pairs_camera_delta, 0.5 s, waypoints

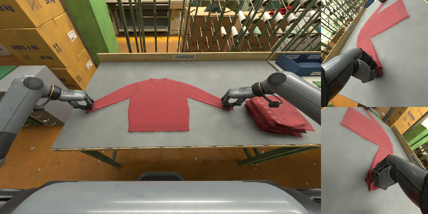R 369 -6 586, 0 60 80, -88 -38 29, 0, tips 17 46 120, 25 59 125, 6 57 124, -13 54 121. L -395 7 577, 0 60 80, -85 42 -32, 0, tips 17 -46 120, 25 -58 124, 6 -57 124, -13 -54 121. Base. Head 0 53. Camera 482, 0 -60 -80

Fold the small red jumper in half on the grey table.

R: position x=-8 y=-15 z=-23 rotation rx=+0.0 ry=-1.3 rz=-2.6 thumb thumb_x=+4 thumb_y=+25 thumb_z=-14 index index_x=-2 index_y=-23 index_z=-10 middle middle_x=+0 middle_y=-10 middle_z=-4 ring ring_x=+0 ring_y=-1 ring_z=+0 | L: position x=+0 y=+1 z=+2 rotation rx=-0.1 ry=-0.1 rz=+0.0 thumb thumb_x=+5 thumb_y=-26 thumb_z=-15 index index_x=-2 index_y=+22 index_z=-10 middle middle_x=+0 middle_y=+9 middle_z=-4 ring ring_x=+0 ring_y=+0 ring_z=+0 | base forward=+0 left=+0 turn_left=+0.0
